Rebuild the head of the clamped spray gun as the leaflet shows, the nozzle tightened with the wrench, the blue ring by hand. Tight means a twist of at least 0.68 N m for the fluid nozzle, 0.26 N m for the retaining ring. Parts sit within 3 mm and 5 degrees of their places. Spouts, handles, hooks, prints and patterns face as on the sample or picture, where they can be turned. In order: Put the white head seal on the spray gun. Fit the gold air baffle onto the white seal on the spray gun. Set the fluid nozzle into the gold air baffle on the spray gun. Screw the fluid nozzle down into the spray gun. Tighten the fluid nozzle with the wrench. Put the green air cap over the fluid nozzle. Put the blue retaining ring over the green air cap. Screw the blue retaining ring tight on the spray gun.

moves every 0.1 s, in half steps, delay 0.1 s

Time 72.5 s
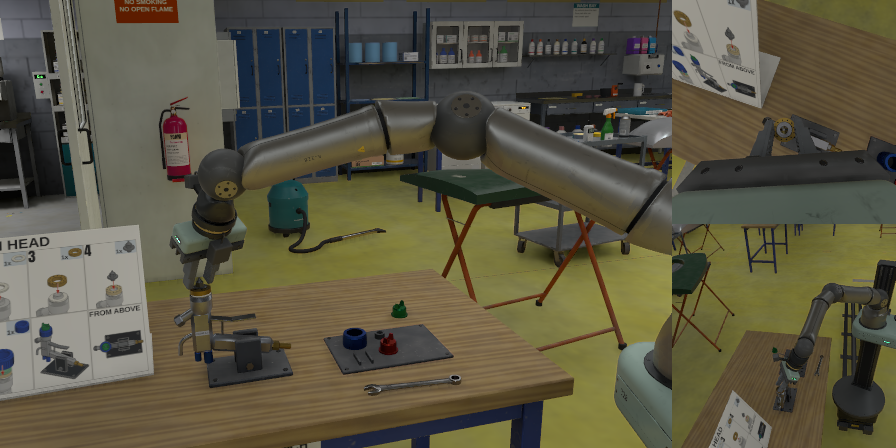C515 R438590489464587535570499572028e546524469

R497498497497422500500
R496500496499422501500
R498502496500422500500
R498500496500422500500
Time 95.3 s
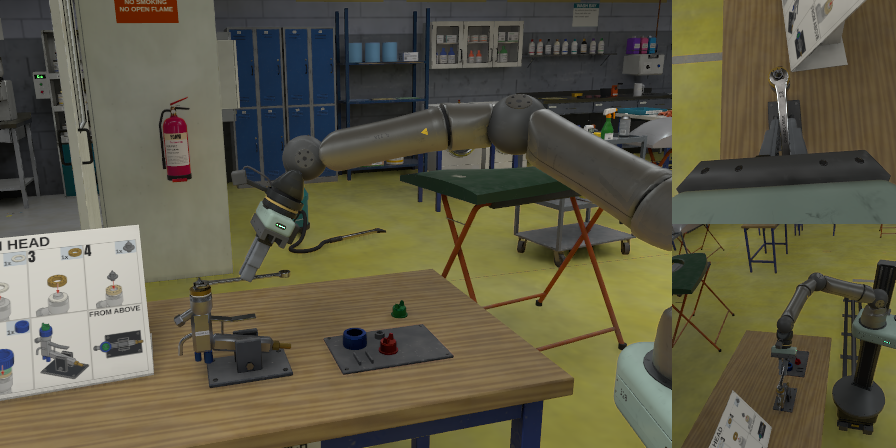C515 R457590494452587486472500596012e576527500

R520500510
hold
hold
R500500500
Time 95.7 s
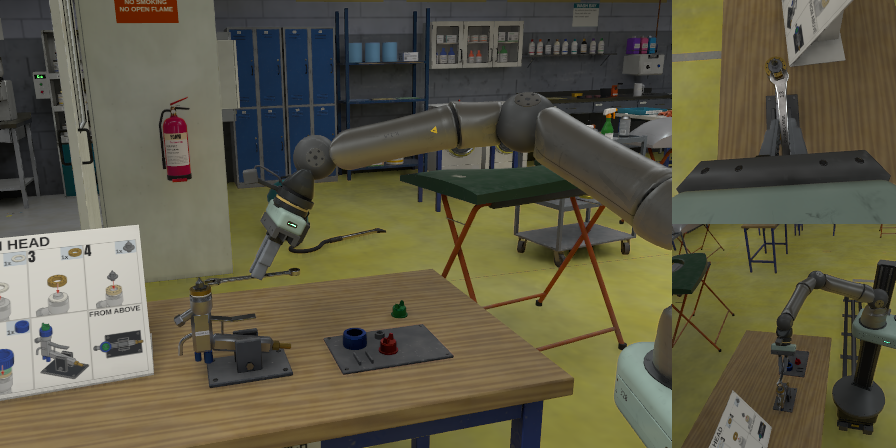C515 R462590497452587486471500596012e579526502

hold
hold
hold
R513500506
R530504511
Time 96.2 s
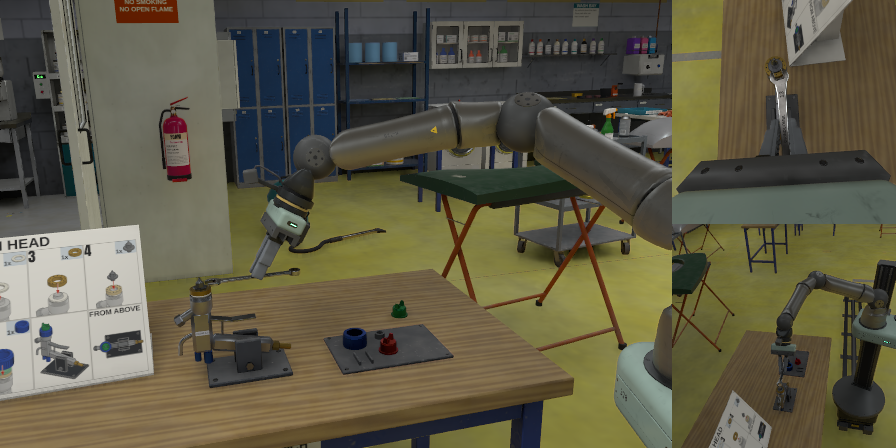C515 R462590497452587486471500596012e579526502

R555516504499502501500
R574532489499504501500
R584542478500504500500
R585546471499504499500
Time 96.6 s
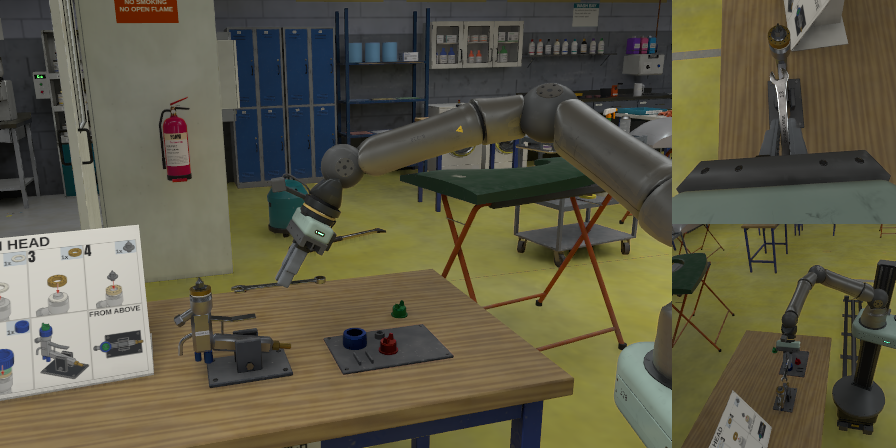C515 R476595496451586487473500596012e590523505

R583548467499504499500
R583548467500504500500
R583548467500504500500
R585548468499504499500
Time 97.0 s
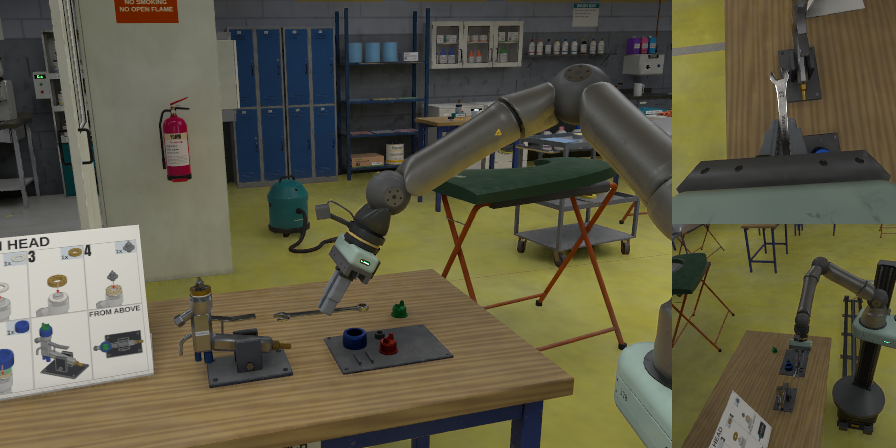C515 R492605490451586488476500597012e602515505

R585548468499504499500
R580546470501504499500
R558534477501504499500
R537522485
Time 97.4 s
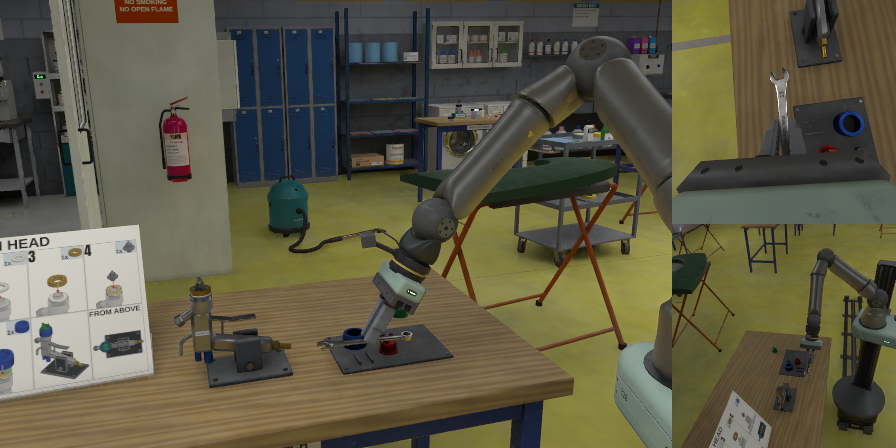C515 R511615483450586490479500598012e606505499

R532522485e462460456
R532522485e424440417
R529516486500502500500e421444408
R536518487e438466429
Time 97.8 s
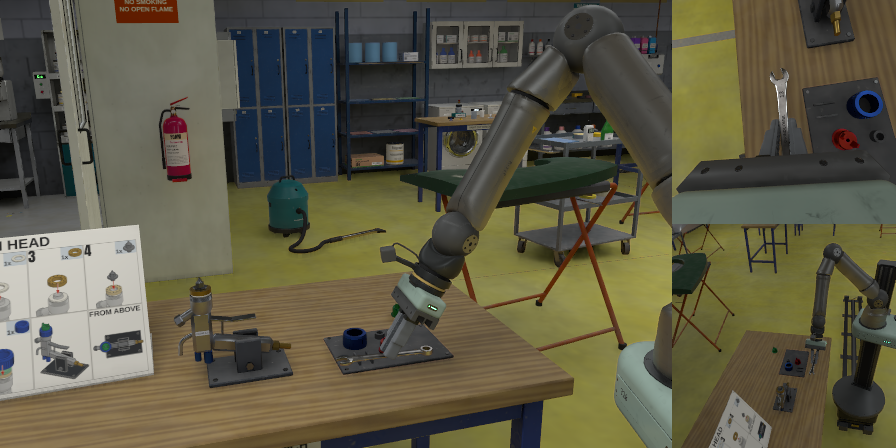C515 R519621479450586490480500598012e596494486

R556536483500504500500e443488450
R555544480e449504470
R533538490501502499500e460514491
R514530499e472518504
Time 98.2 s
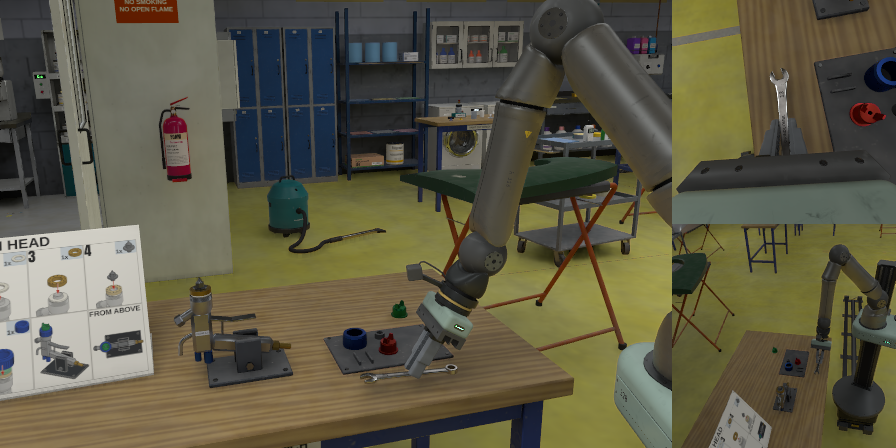C515 R530628475450586491483500598012e583490475

R506524500e481516507
R501514499e488512505
R500506500e495504503
Re499502501
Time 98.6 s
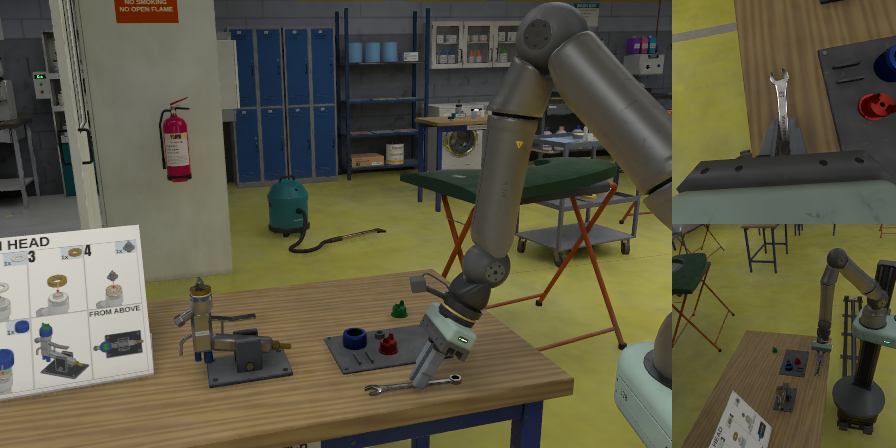C515 R531632475450586491483500599012e578493476

hold
hold
R500502500500500500515
hold
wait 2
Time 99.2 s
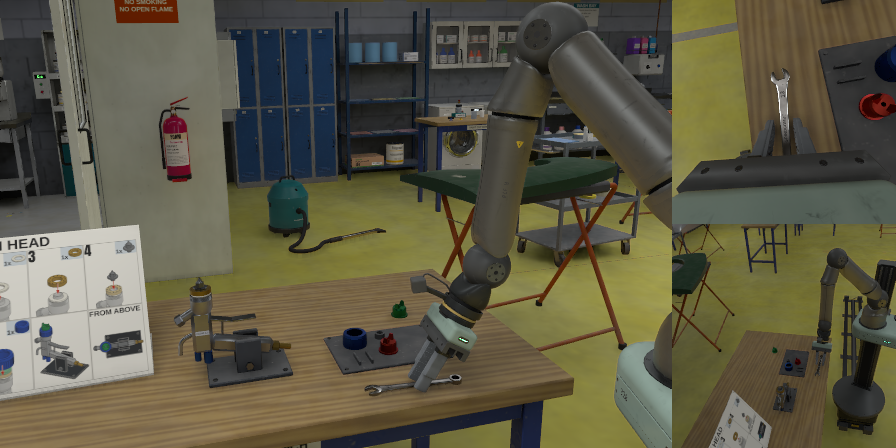C515 R531632475450586491483500598026e578493475

hold
hold
R499486504500502500500
R498470514500504500521
R500464545500514500500
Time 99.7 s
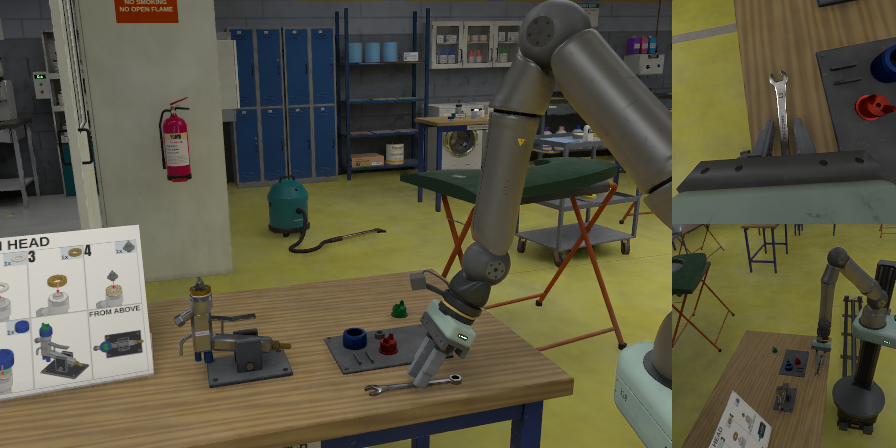C515 R530630476450586492484500599028e579492475

R498464581500526500500e552484514
R496474601500534500500e548494524
R498484608500536500500
R499490609500536500500
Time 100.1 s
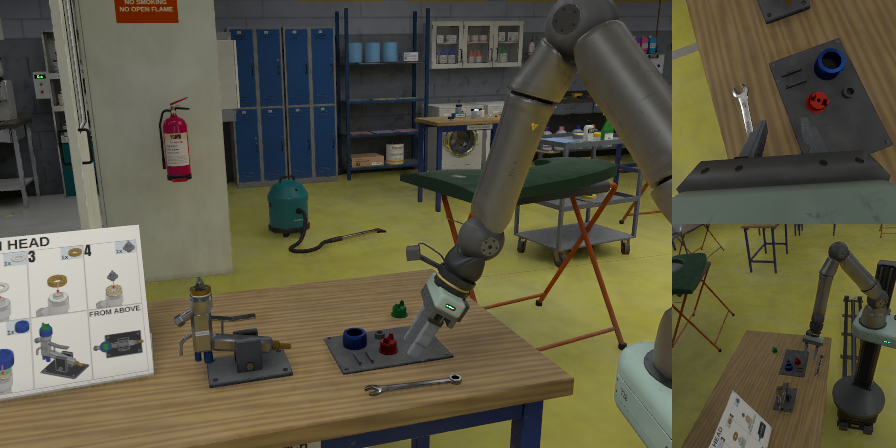C515 R530624494450587502505500600048e590489478

R498490611501536501500
R498488611501536501500
R499488609501536501500
R501488610501536501500
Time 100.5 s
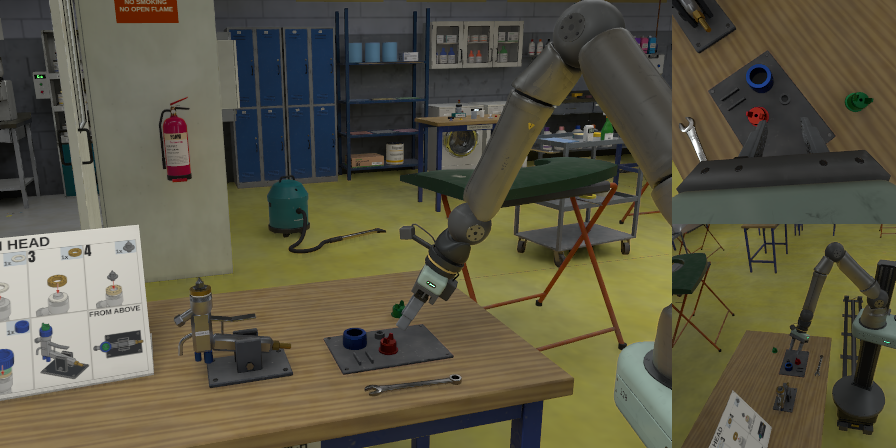C515 R530621518452586516532500595048e595492484

R499490609500536500500
R501494608500536500500
R500498599501532501500
R498508568501522501500
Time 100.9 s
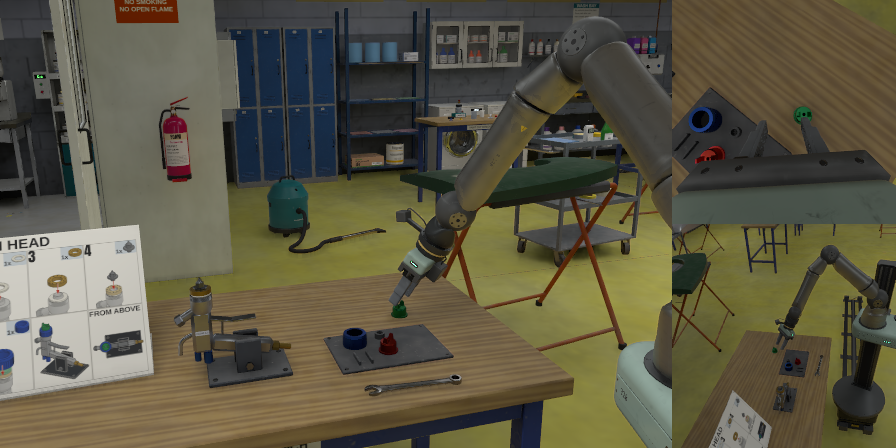C515 R530620542458586529557500582048e600498492

R499516537500512500500
R500510516
hold
hold
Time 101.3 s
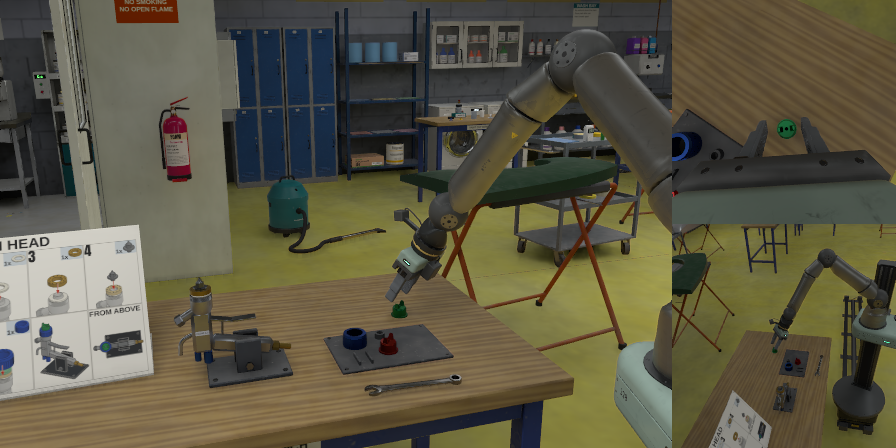C515 R530622550460586532563500578048e598502495

hold
R499502499
hold
hold
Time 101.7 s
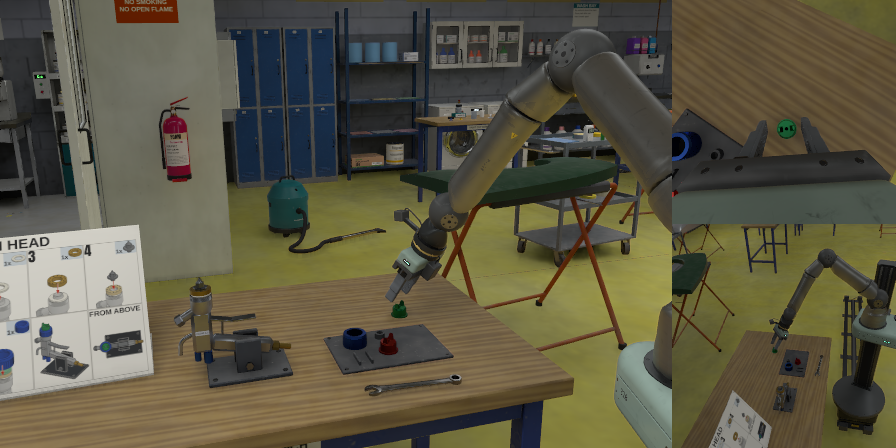C515 R530622550460586532563500578048e598502495

hold
R501510501
R503520503
R503532503
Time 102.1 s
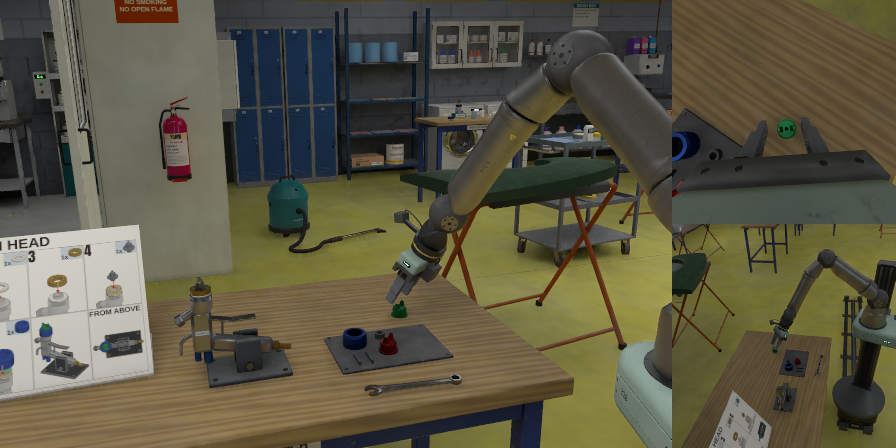C515 R530624550460586532563500578048e597502495

R500536500
R500530500
R500518500
R500508500
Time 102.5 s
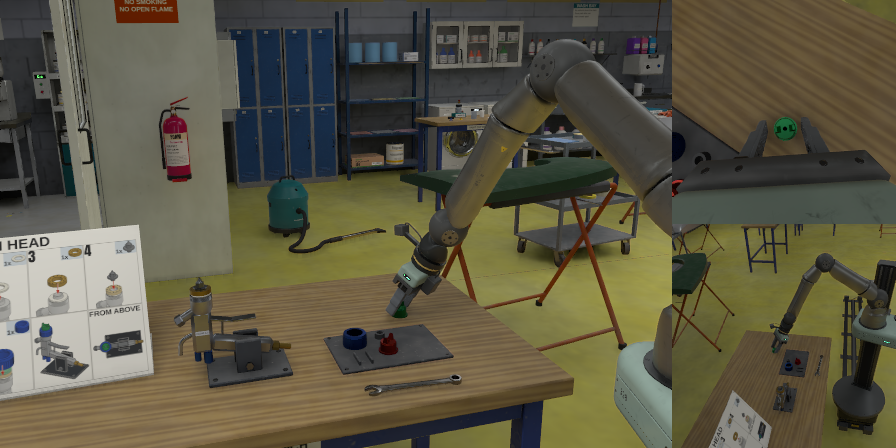C515 R530630550460586532563500578048e591506495

hold
hold
R501500501
R501500501500502500460
R500500500500502500460
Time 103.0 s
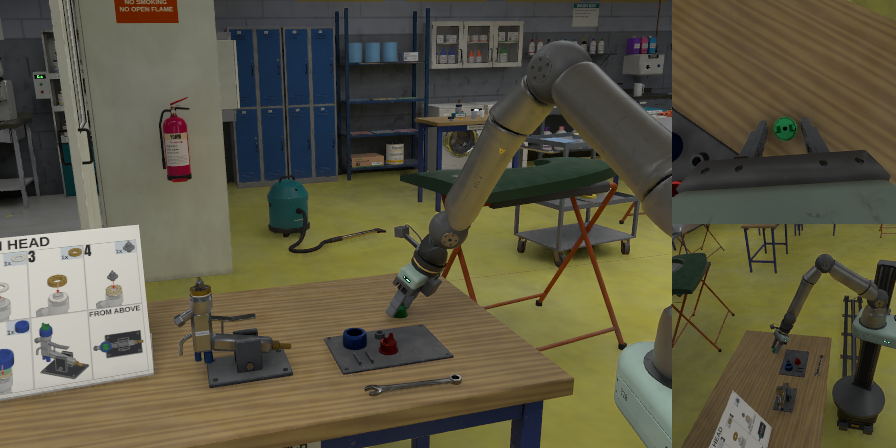C515 R530631550460586532563500578048e589506495

R499500499500500500460
R500500500500500500490
R500500500500500500490
R500500500500500500490
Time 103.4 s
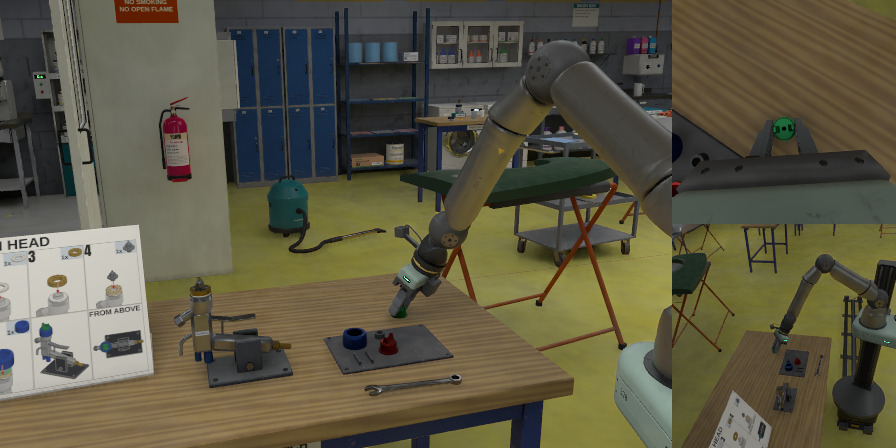C515 R530631550460586532563500577029e589506494

hold
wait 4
R494484498
R487468491500502500500
R463454475500508500500
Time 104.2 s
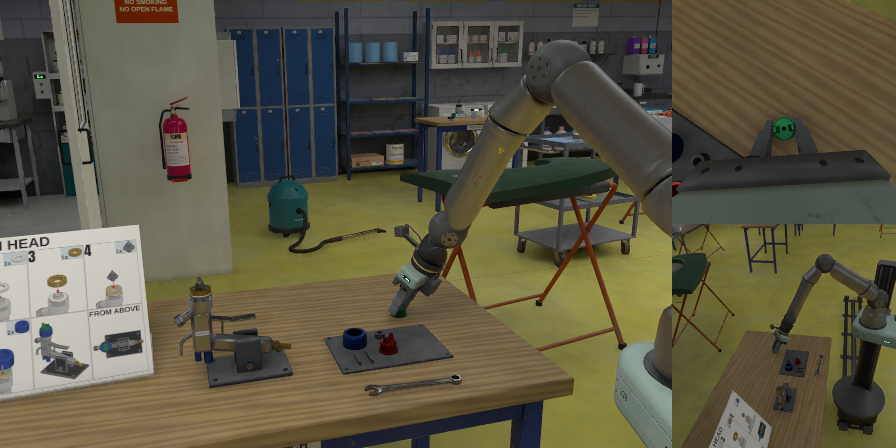C515 R529630550460586532563500577029e589505494

R438450458500512500500
R425450449501516499500
R420454448501518499500
R417454445500516500500e441480428
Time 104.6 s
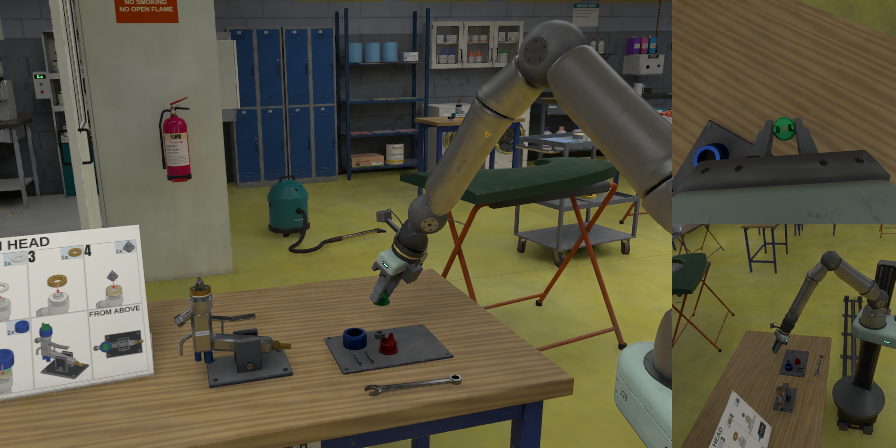C515 R518619542463586536570500572029e581498483

R419454447500516500500
R420454448500516500500
R419456447500518500500
R419456447500518500500
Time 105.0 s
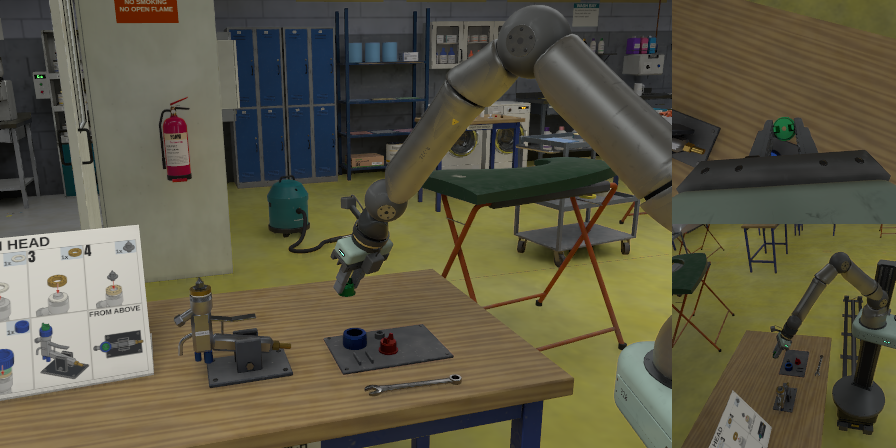C515 R502610531467586540577500563029e569494468

R419456444500516500500
R422456447500516500500
R420456448500516500500
R419456447500516500500
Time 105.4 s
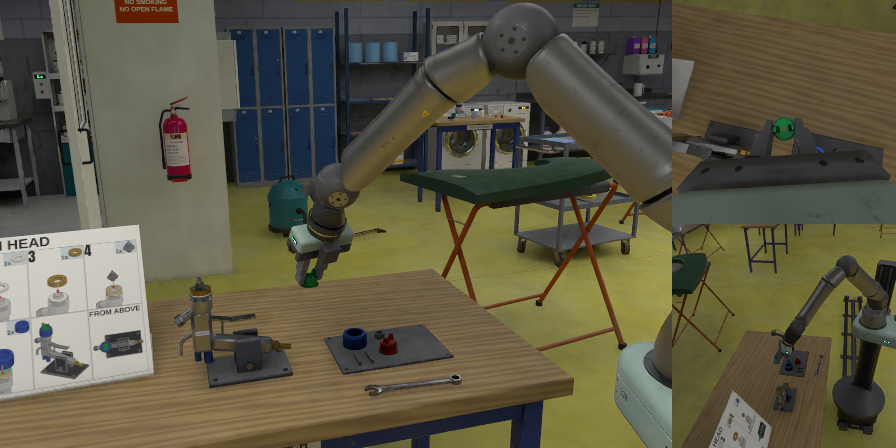C515 R482599518474586544586500551029e561495458

R419456447501516501500
R419456444501516501500e460532475
R420456445500516500500e458540481
R420456448500516500500
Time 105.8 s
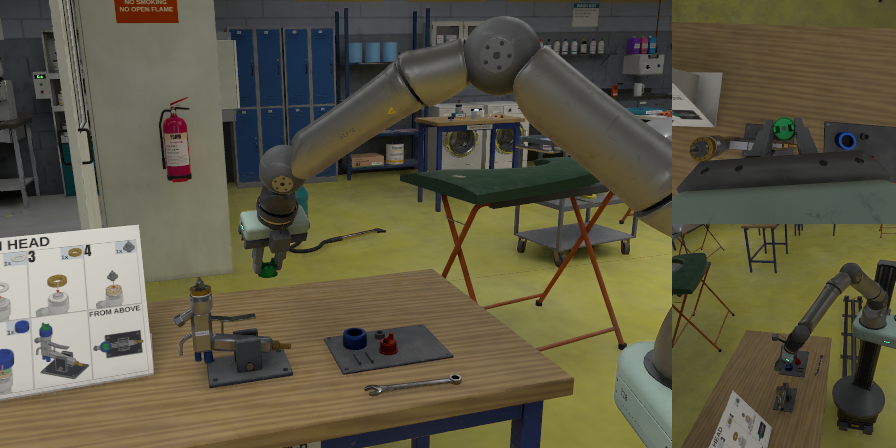C515 R466590507479586547591500541029e553500451

R420458448500516500500
R422468449500516500500e442578484
R426478453501516501500e440596484
R450500469501510501500
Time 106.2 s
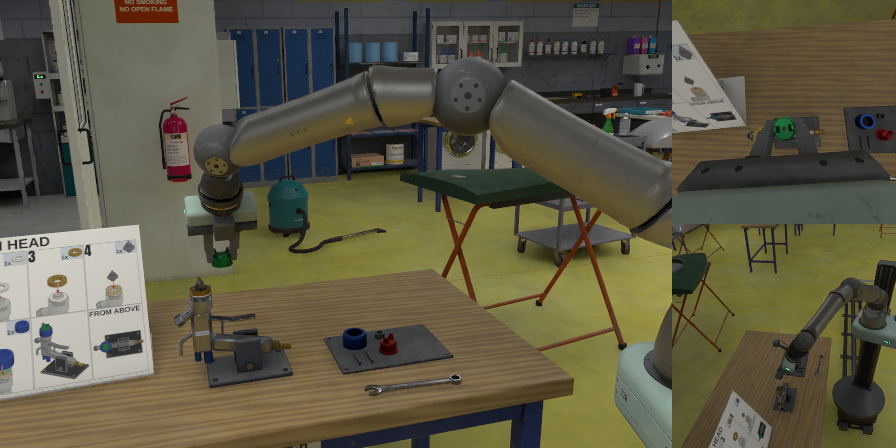C515 R446580494486586549596500528029e541514447

R476522484
R493522496500502500500
hold
hold
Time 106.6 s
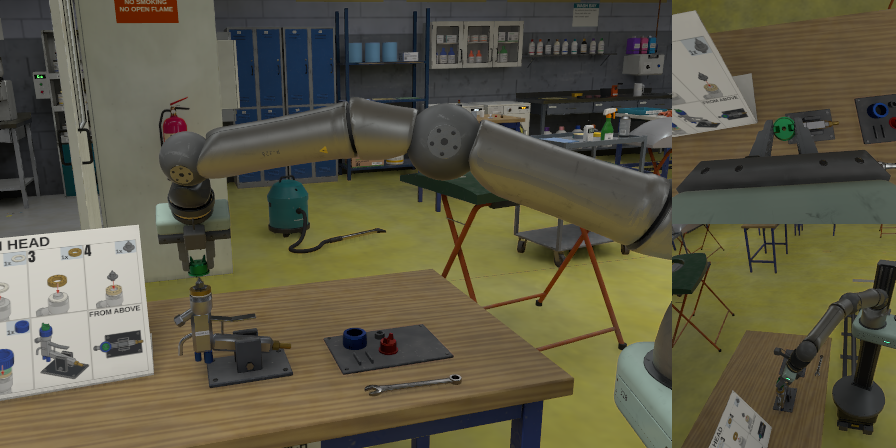C515 R439583489489586550597500522029e535527444

hold
hold
R500514503
R499524504
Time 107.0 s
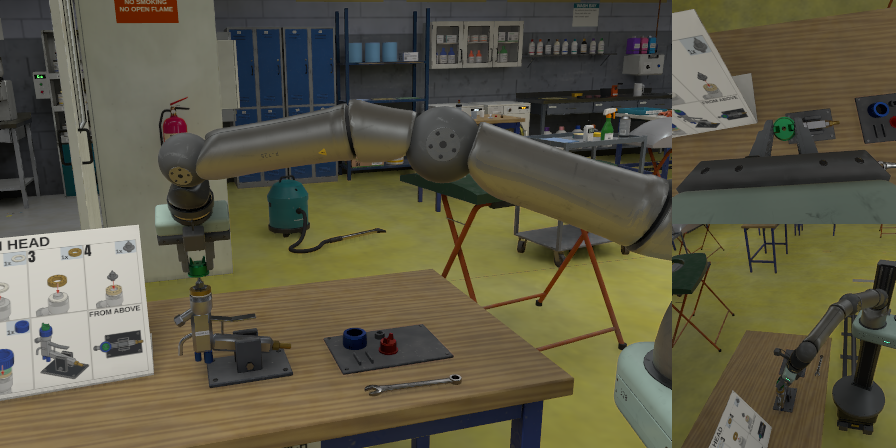C515 R439583489489586550597500522029e534527444

R499526501
R500520500
R500516500
R500516500
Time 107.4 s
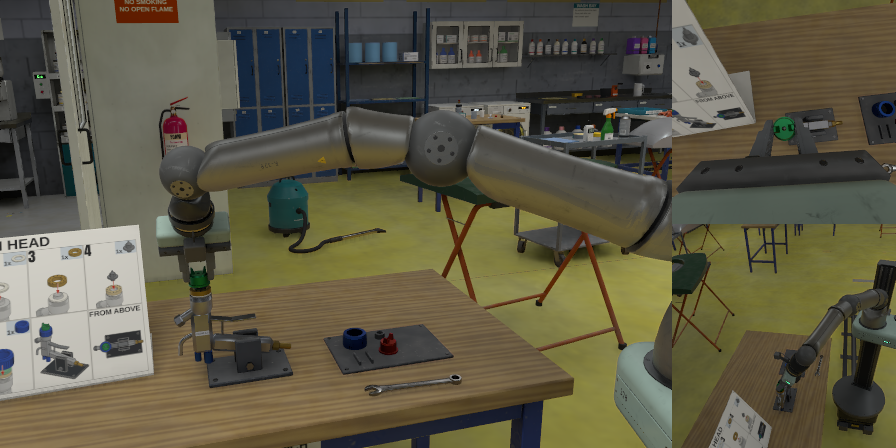C515 R439588489489586550597500522029e534528445

R500510500
hold
hold
R500504500500500500517
